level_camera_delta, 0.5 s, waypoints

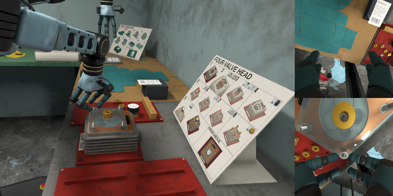R -170 320 641, -11 99 9, -62 0 -79, 19, tips 19 -18 109, 19 18 109, -19 15 109, -19 -15 109. L -198 123 1111, 0 100 0, 48 0 -88, 112, tips 19 66 131, 19 -66 131, -19 -66 131, -19 66 131. Base. Camera 1213, 3 38 92, 100 -7 0

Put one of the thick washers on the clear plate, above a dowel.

R500501500500500500493t500502499i500497498m500499498r500501498 L500500500 B500500500
